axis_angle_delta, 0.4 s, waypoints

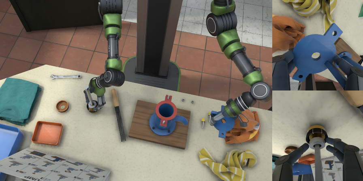R 530 -243 56, 42 -23 -88, 50 87 2, 45, tips 0 -32 145, 12 31 146, -12 30 146. L 551 370 161, 12 -17 -98, 48 -85 20, 66, tips 0 43 143, 12 -41 145, -12 -39 145. Camera 1038 64 1277, -45 -8 -89, -18 98 1

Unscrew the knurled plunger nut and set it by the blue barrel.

right position: 0.0 0.2 0.2; rotation: -0.01 0.03 -1.00 35.4; gripper: 3.7; thumb: 0.0 0.1 0.0; index: 0.0 -0.8 0.0; middle: 0.0 -0.7 0.0
left position: 0.0 0.0 0.2; rotation: -0.67 -0.68 -0.30 0.1; gripper: 5.1; thumb: 0.0 -2.9 -0.7; index: 0.0 2.1 -0.2; middle: 0.0 1.5 -0.2
